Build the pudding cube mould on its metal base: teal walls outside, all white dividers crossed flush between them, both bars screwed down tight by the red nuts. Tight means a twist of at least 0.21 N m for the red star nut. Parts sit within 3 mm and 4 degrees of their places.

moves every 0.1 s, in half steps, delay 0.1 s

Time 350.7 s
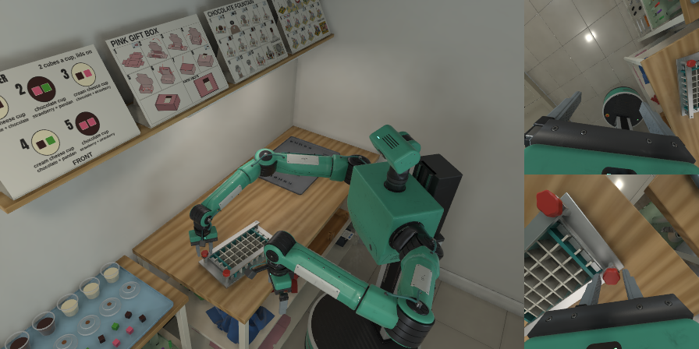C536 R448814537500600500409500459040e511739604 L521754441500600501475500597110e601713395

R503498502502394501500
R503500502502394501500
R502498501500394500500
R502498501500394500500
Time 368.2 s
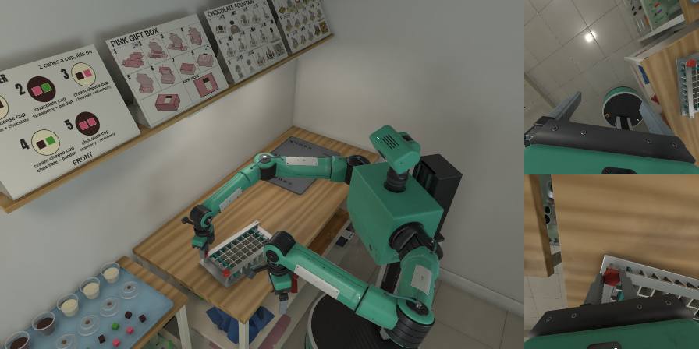C536 R448814537499600500542500591030e511745606 L521754441500600501475500597110e601713395

R502498501500604500500
R502498501499604502500
R502498501499602502500
R502498501500602500500
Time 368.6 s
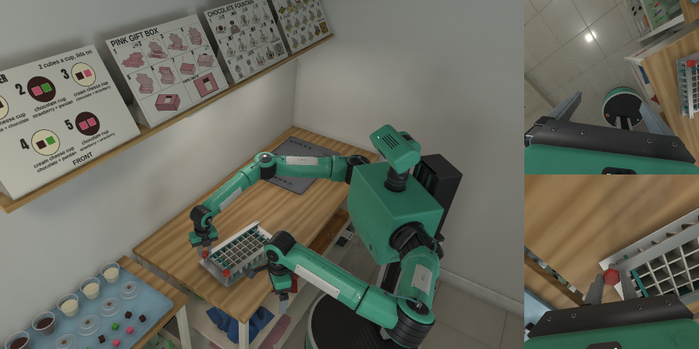C536 R448814537499600500594501535030e511744605 L521754441500600501475500597110e601713395

R502498501499602502500
R502498501499602502500
R502498501500602500500
R500498503500602500500
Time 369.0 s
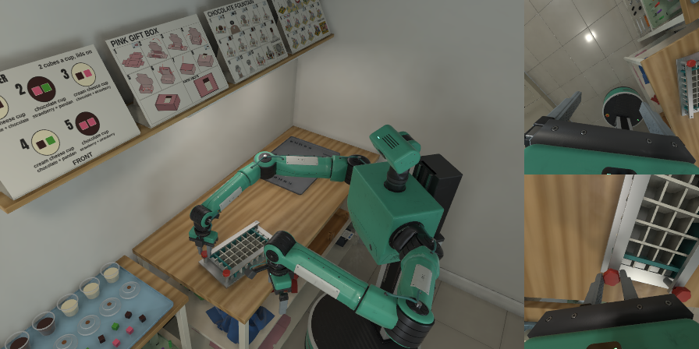C536 R448814537499600500591501458030e511744605 L521754441500600501475500597110e601713395

R500498503497604500500
R500498503499602502500
R500498503500604500500e500492487
R500498503500602500500
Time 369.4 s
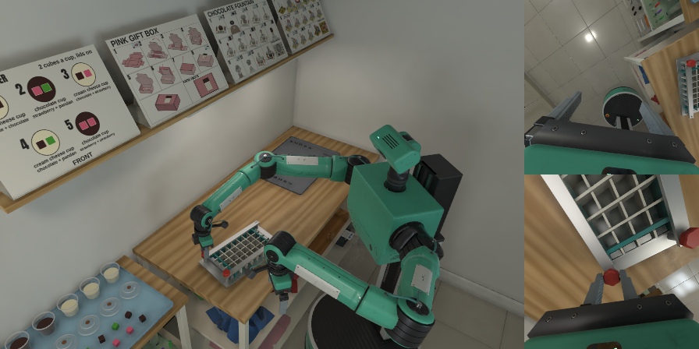C536 R448814537499600500535500406030e511743605 L521754441500600501475500597110e601713395

R500498503500602500500
R500498503500604500500
R500498503500602500500
R500498503500602500500
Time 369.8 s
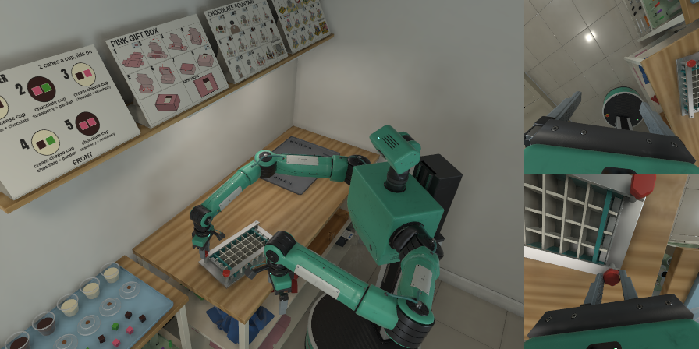C536 R448814537500600500459500409030e511741604 L521754441500600501475500597110e601713395

R500498503500604500500
R502498501499606502500
R502498501499598502500
R503498500500560500500
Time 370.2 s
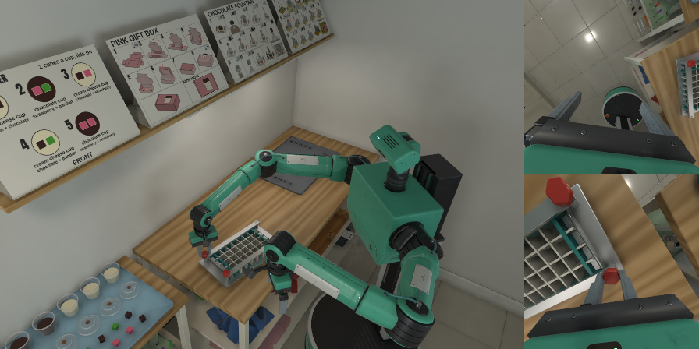C536 R448814537499600500407499464030e511740604 L521754442500600501475500597110e601713395

R502498501500522500500
hold
hold
R502498501499502502510
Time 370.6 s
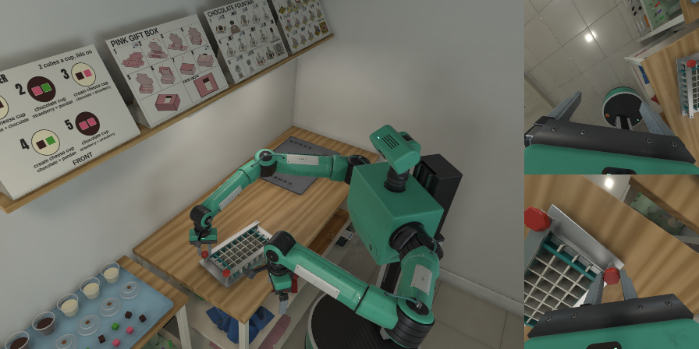C536 R448814537500600500401500489030e511740604 L521754441500600501475500597110e601713395

hold
R502498501500500500500
hold
R503494502
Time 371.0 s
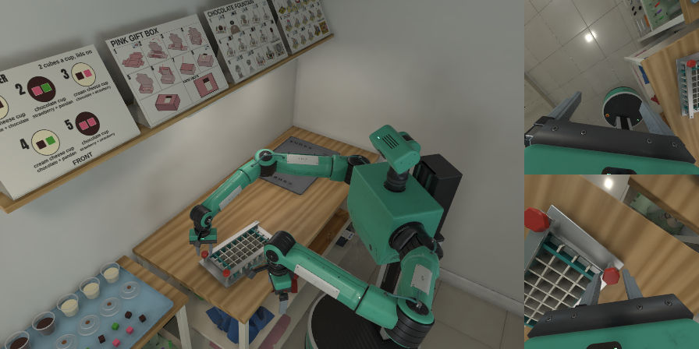C536 R448814537499600500401499490041e511740604 L521754441500600501475500597110e601713395

R505474509
R509454520
R522458553
R533476587498502499494
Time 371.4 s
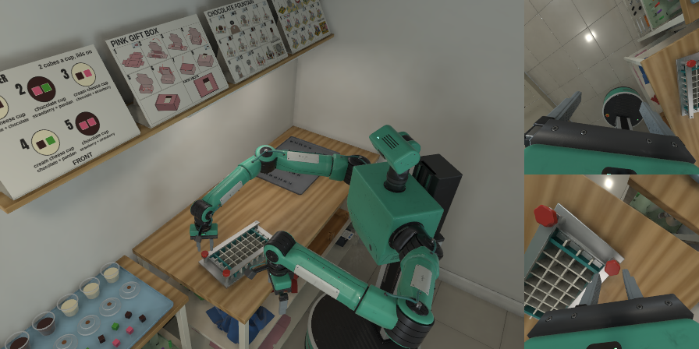C536 R450808540499600500401499490041e512737607 L521754441500600501475500597110e601713395

R536490603
R539498605500502500500e525488597
R540500604501502498500e532490595
R539498602e534494586
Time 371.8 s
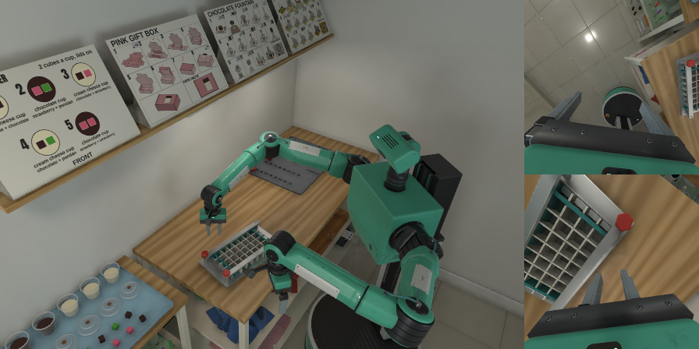C536 R457806563499600500400499491035e516732630 L521754442500600501475500597110e601713395

R537498601501502498500
R540498604
R540498601498502499500
R537498601
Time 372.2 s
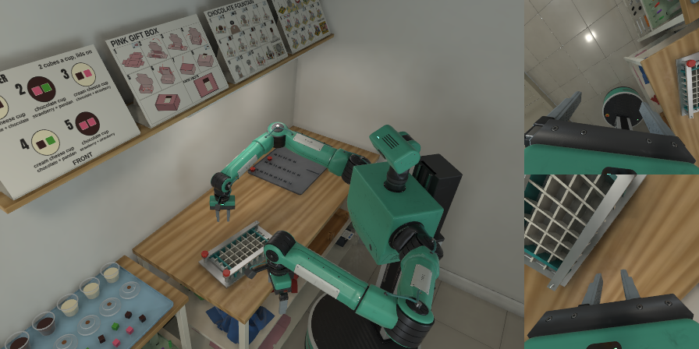C536 R465806585499600500400499493035e526731650 L521754442500600501475500597110e601713395

R539500602501502498500
R538500600501502498500
R540498601500502500500e562508567
R540498601500502500500e564506561
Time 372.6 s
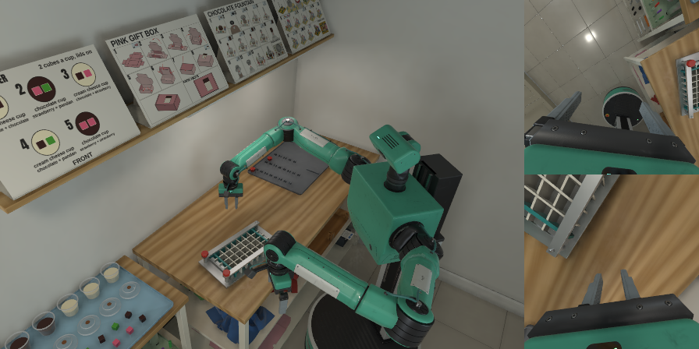C536 R472806608499600500400499494035e539733668 L521754442500600501475500597110e601713395

R538498600
R537498601501502498500
R537498601
R538498600500502500500
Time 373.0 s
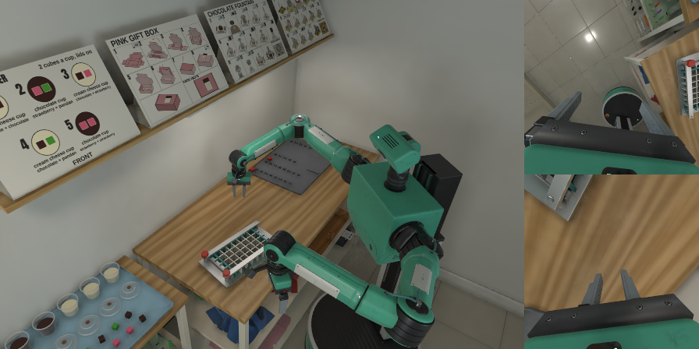C536 R480806630500600500400500496035e554736682 L521754442500600501475500597110e600713395

R537498598
R537498598500502500500
R538498600
R538498600503502500500
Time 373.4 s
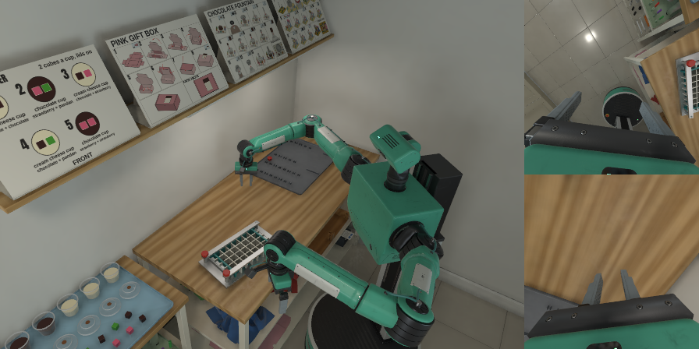C536 R488806653499600499400499497035e571742692 L521754442500600500475500597110e600713395

R537498601503504500500
R537498598
R538498600500502500500
R537498601
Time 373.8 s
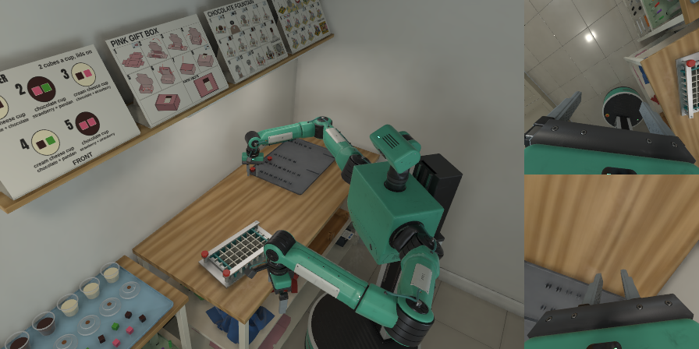C536 R496806675500600500400500499035e585746697 L521754442500600500475500597110e600713395

R537498601502502501500e543522506
R538496600e539524506
R538496600500502500500e533520503
R538498600
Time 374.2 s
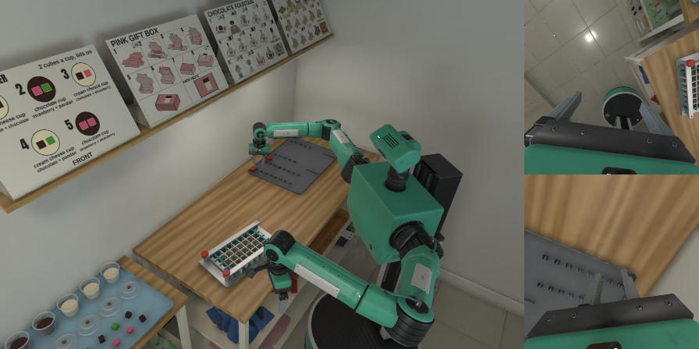C536 R504806698500600500400500500035e596751699 L521754442500600500475500597110e600713395

R537498601502502501500
R537498601
R537502598503502500500
R536508595e506504499
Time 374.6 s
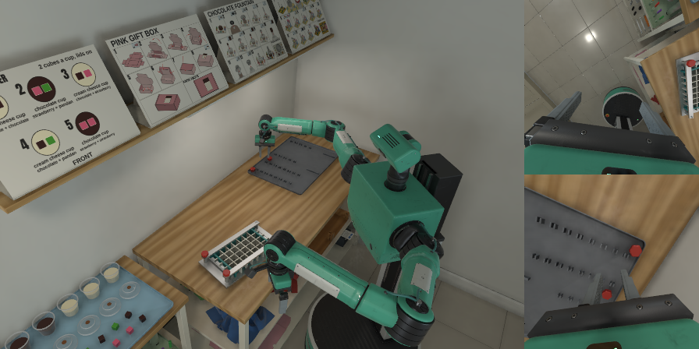C536 R511807721500600500400500502035e602753700 L521754442500600500475500597110e600713395

R531516586503502500500e498506499
R529522576
R522526556502502501500
R516526538
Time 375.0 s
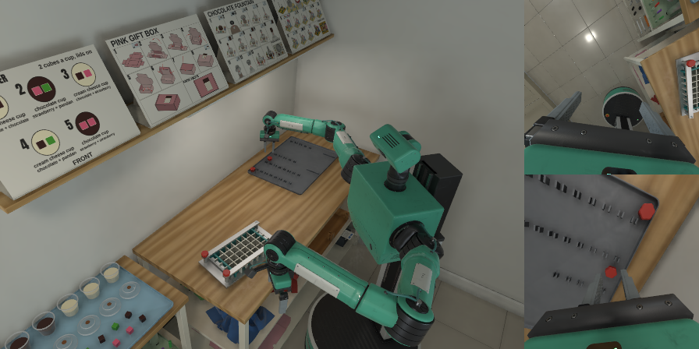C536 R518811739500600500400500503035e603754700 L521754442500600500475500597110e600713395

R509520520
R504510508
hold
R503498500
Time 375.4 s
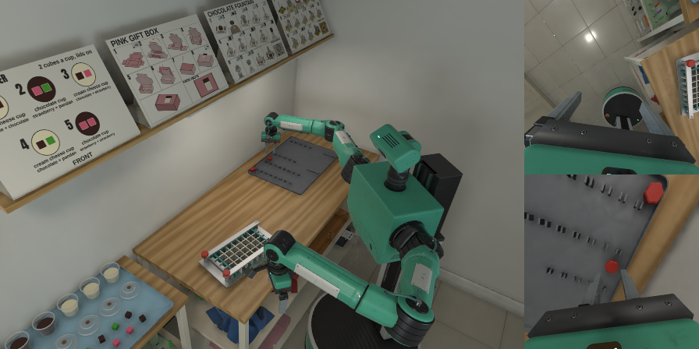C536 R519816743500600500400500503035e602753700 L521754442500600500475500597110e600713395

hold
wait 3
R501498496
R502496494
hold
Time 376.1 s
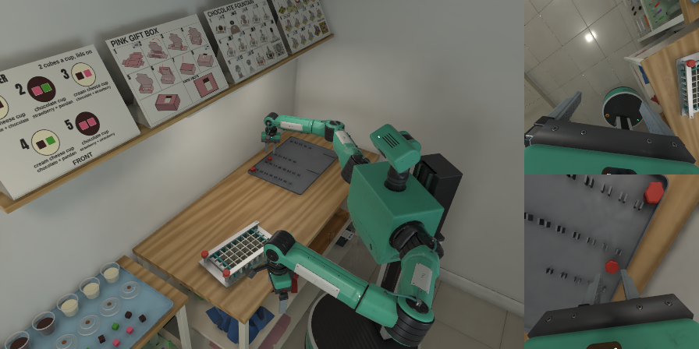C536 R519816743500600500400500503035e602753700 L521754442500600500475500597110e600713395

hold
R501498498
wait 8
R501512498
R501528498
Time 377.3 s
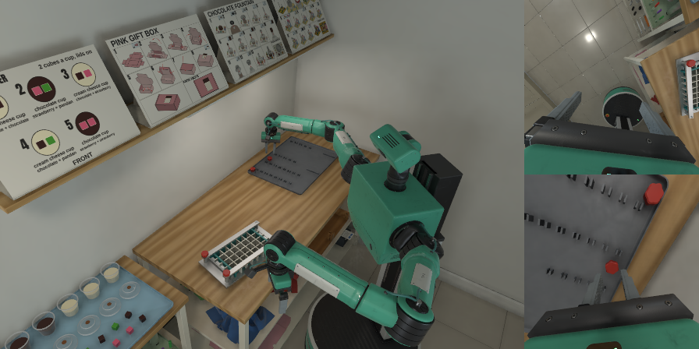C536 R519816743500600500400500503035e602753700 L521754442500600500475500597110e600713395

R501534498
R501534498
R502528497
R502518497
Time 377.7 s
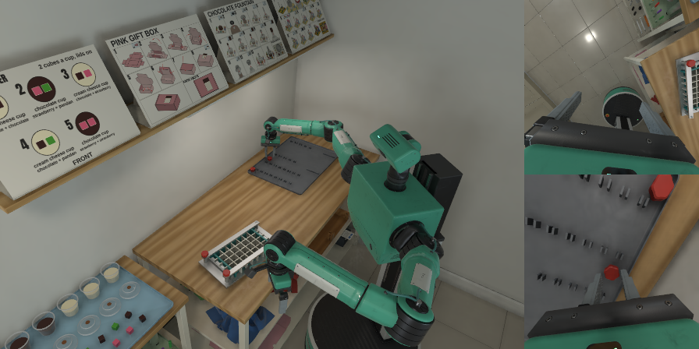C536 R519823743500600500400500503035e601753700 L521754442500600500475500597110e600713395

R503508500
hold
hold
R502496497500502500466
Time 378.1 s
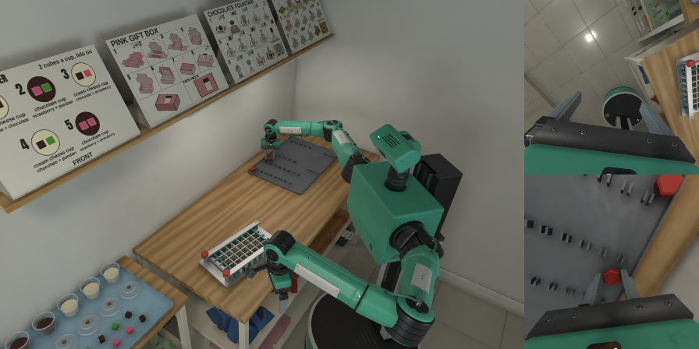C536 R519826742500600500400500503035e600753700 L521754442500600500475500597110e600713395

hold
hold
hold
R503492500
R501468498e503506500
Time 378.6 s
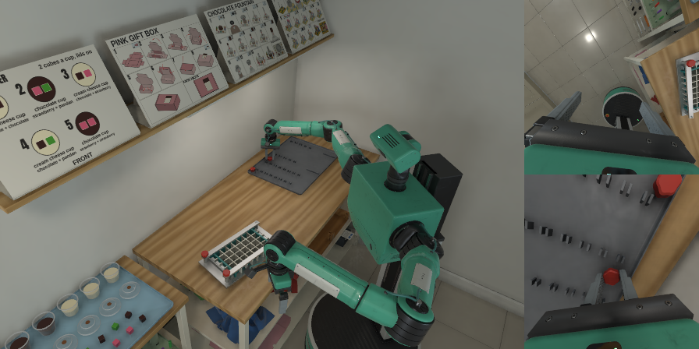C536 R519826742500600500400500504030e600753700 L521754442500600500475500597110e600713395

R501442496500498500500e511508499
R501420480500494500500e514504501
R501410463500490500500e523504500
R503422436500484500500e524506502
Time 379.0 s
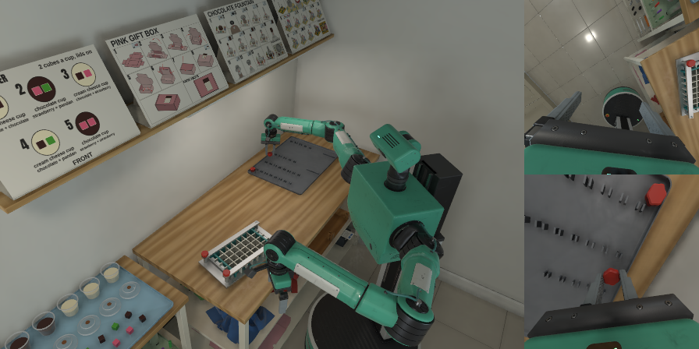C536 R519815741499600500400499502030e603754700 L521754442501600500475500597110e600713395

R504442411498480499500e528508500
R505460397498478499500e528506500
R508474391498476499500e524510499
R507482388498476499500e518506499
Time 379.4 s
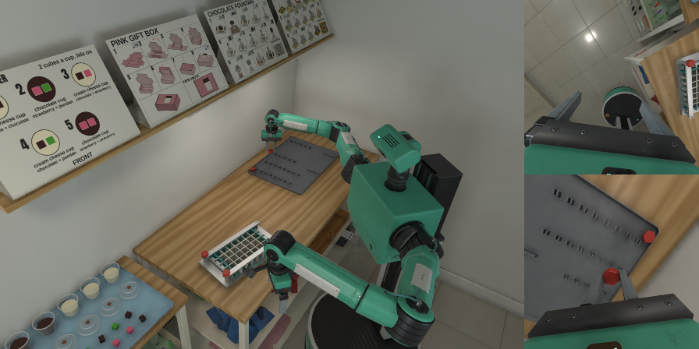C536 R519802724499600501401499489030e610756700 L521754442500600500475500597110e600713395

R506488387497476500500e513502500
R507494385498476499500e506504499
R507496385498476499500e496504499
R507498388496476499500e490500500
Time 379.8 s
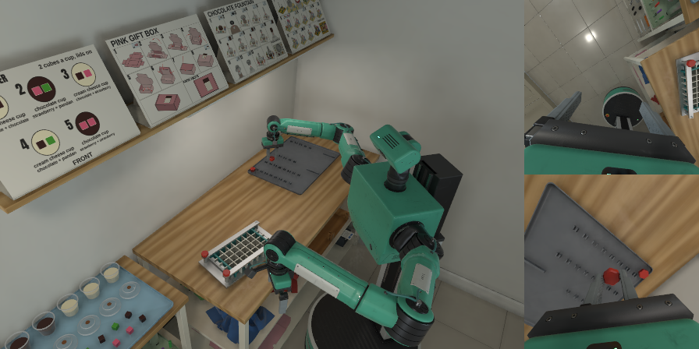C536 R521799700499600502404500471030e614757700 L521754442500600500475500597110e600713395

R507500388496476499500e484496500
R507500385498476499500e476490501
R507498385498476499500e470486502
R507498388497476500500e466486501
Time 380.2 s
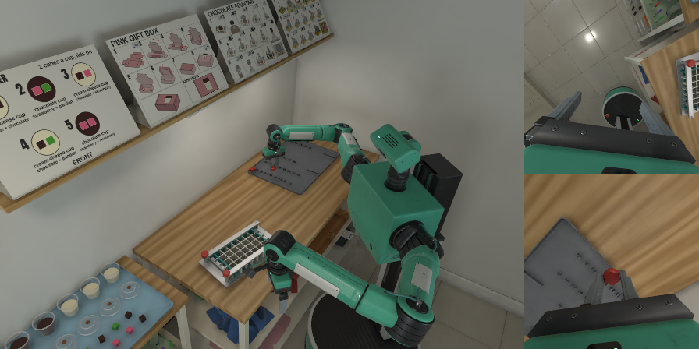C536 R522799676500600501411500454030e611757700 L521754442501600500475500597110e600713395

R507498388497476500500e454482499
R507498388498476499500e443480498
R507498388498476499500
R507498388500476500500
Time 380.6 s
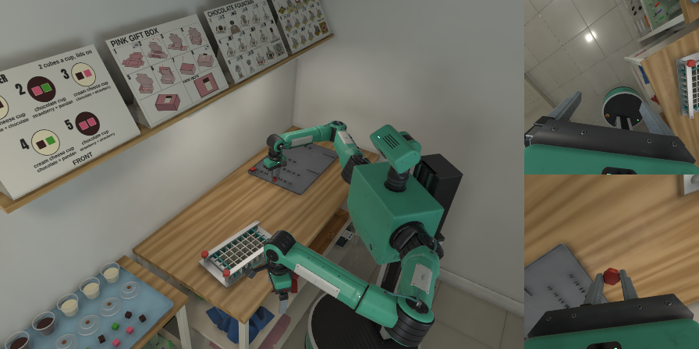C536 R523799652500600501421500439030e602753700 L521754442500600500475500597110e600713395

R509500389498476499500
R507498388498476499500
R506498390497476500500
R508498391497476500500
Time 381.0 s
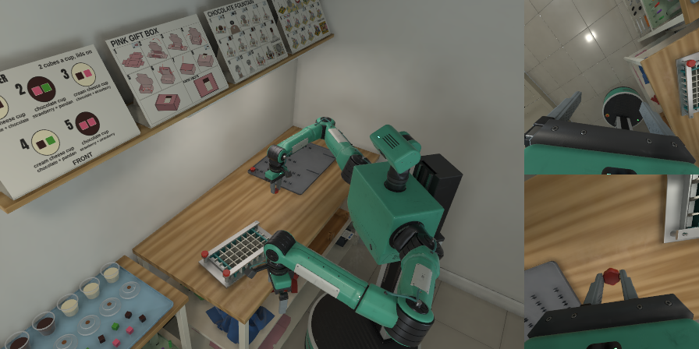C536 R524799628500600501433501426030e586746697 L521754442500600500475500597110e600713395

R508498391500476500500e394458457
R506498390500476500500e389454447
R506498393500476500500e392454437
R506500393498476499500
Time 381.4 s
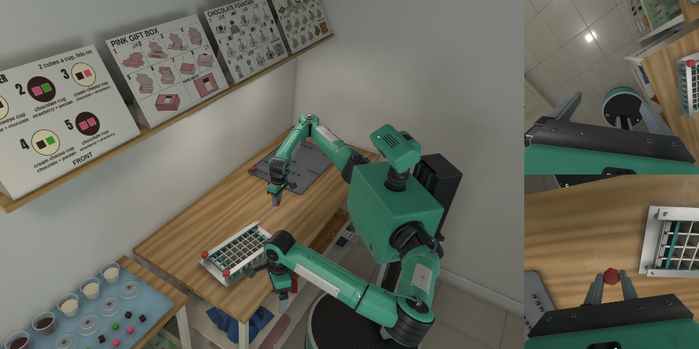C536 R525799603499600501448500415030e563738688 L521754442500600500475500597110e600713395

R505498394498478499500
R506498400499478502500
R507498408499480502500
R505500423498484499500
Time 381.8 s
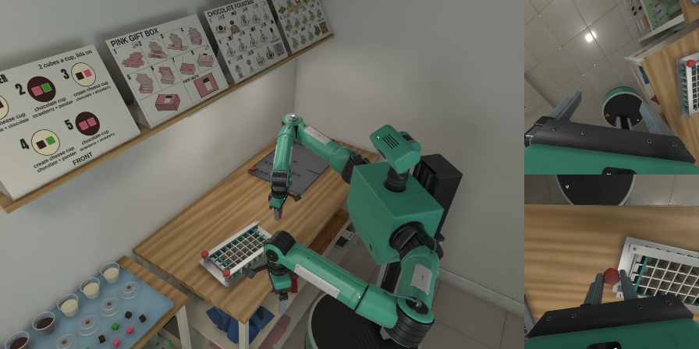C536 R526799580500600501464501407030e541730671 L521754442500600500475500597110e600713395

R503500441498488499500e455486441
R502500466499492502500
R502500481499488502500
R502500494498452499500
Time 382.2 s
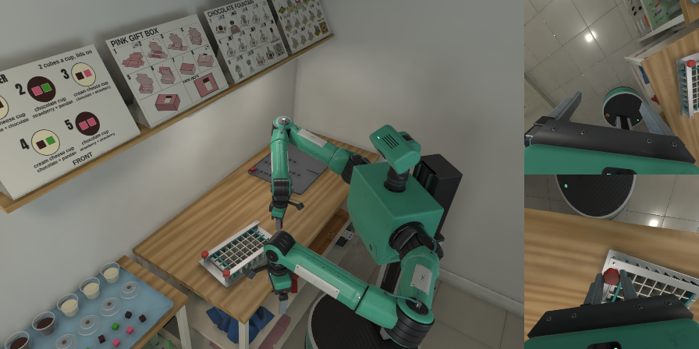C536 R527800567500600501473501404030e531727658 L521754441500600501475500597110e600713395

R501498498498414499500
R500498500499398502500e497504498
R502498501499404502500
R502498501498440499500
